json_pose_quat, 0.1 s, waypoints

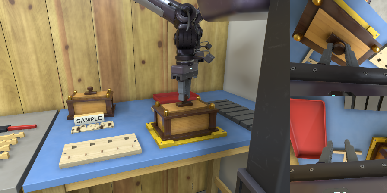R 523 -6 170, 0 0 -100, -95 -31 0, 27. L 250 119 146, 0 0 -100, -67 74 0, 27. Base. Camera -393 313 351, 95 -7 -29, -8 -100 -4
{"right": {"position": [0.523, -0.006, 0.170], "rotation": [0.000, -0.810, 0.587, -0.001], "gripper": 0.027}, "left": {"position": [0.250, 0.119, 0.146], "rotation": [0.000, -0.362, 0.932, -0.001], "gripper": 0.027}, "base": [0.000, 0.000, 0.000]}

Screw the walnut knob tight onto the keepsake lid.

{"right": {"position": [0.524, -0.006, 0.169], "rotation": [-0.002, -0.810, 0.586, -0.003]}, "left": {"position": [0.249, 0.119, 0.144], "rotation": [0.000, -0.230, 0.973, 0.000], "gripper": 0.000}}
